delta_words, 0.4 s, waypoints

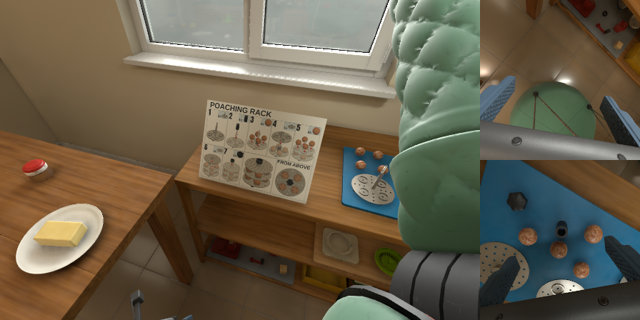R 722 498 399, 3 100 -2, -93 2 -37, 110. L -201 747 132, 12 93 35, 97 -18 14, 110. Base. Camera 1439, 0 68 74, 100 0 0

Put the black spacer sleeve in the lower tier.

R right 1 down 35 near 4 tipaway 1 ccw 2 tipleft 2 L right 0 tipaway 0 B500500500
